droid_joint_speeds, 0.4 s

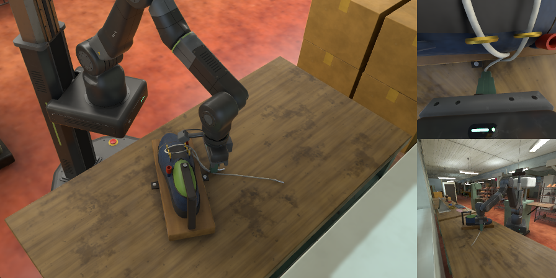R joints 25 44 72 0 64 126, 545 -299 16, 0 0 -100, -48 88 0, 0. Torso joints 378. Camera 699 -1028 946, -16 66 -74, 96 27 3

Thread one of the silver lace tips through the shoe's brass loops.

[0.00, 0.00, 0.00, 0.00, 0.00, 0.00, 1.00, 0.000]
